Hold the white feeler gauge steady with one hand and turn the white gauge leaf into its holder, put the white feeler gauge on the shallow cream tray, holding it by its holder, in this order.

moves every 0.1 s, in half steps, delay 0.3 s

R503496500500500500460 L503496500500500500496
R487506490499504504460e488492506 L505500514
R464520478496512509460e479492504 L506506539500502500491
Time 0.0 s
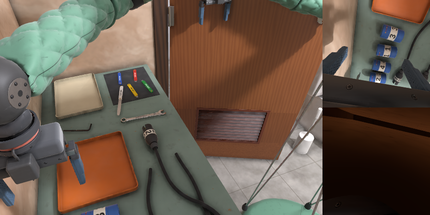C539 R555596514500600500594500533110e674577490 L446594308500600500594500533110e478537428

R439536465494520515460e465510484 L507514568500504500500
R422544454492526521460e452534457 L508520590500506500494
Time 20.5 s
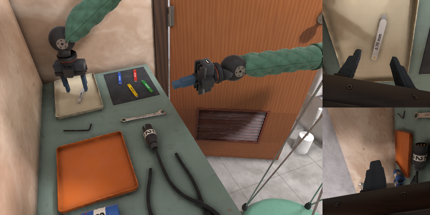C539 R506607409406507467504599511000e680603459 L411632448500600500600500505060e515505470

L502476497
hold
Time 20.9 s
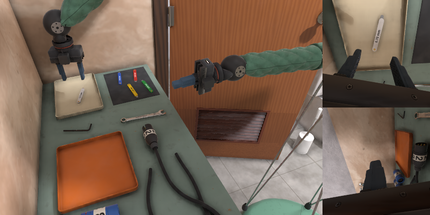C539 R506607409406507467504599511000e680603459 L411623448500600500600500505060e516500471

hold
hold
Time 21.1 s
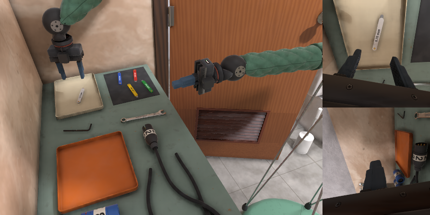C539 R506607409406507467504599511000e680603459 L411623448500600500600500505060e516500471

hold
hold
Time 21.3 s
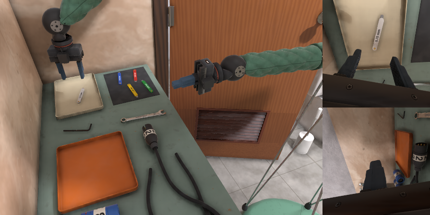C539 R506607409406507467504599511000e680603459 L411623448500600500600500505060e516500471

hold
hold
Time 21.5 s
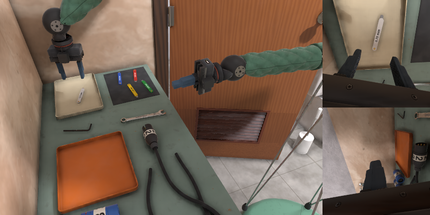C539 R506607409406507467504599511000e680603459 L411623448500600500600500505060e516499471

hold
hold
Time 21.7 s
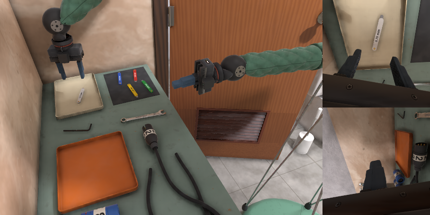C539 R506607409406507467504599511000e680603459 L411623448500600500600500505060e516500471

done
